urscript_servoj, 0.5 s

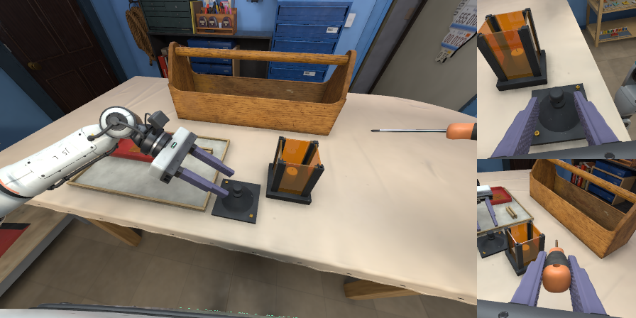R joints 141 113 -94 123 -57 80 -19, 357 -354 279, 64 58 -50, 67 -74 0, 33. L joints 52 52 -51 113 -67 67 -51, 387 53 79, -11 -81 -57, -99 14 0, 55. Torso joints 397. Base. Camera 150 5 416, 69 4 -72, 6 -100 0
servoj([2.4525, 1.9720, -1.6471, 2.1398, -0.9978, 1.3969, -0.3371]) # right
rq_move(190) # right
servoj([0.9147, 0.9106, -0.8981, 1.9726, -1.1732, 1.1664, -0.8843]) # left
rq_move(146) # left
set_torso([0.397])
set_base([0.000, 0.000, 0.0000])

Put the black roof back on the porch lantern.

servoj([2.4529, 1.9729, -1.6471, 2.1398, -0.9970, 1.3963, -0.3379]) # right
rq_move(255) # right
servoj([0.8943, 0.8275, -0.9623, 1.9795, -1.2817, 1.0967, -0.8333]) # left
rq_move(155) # left
set_base([0.000, 0.000, -0.0001])
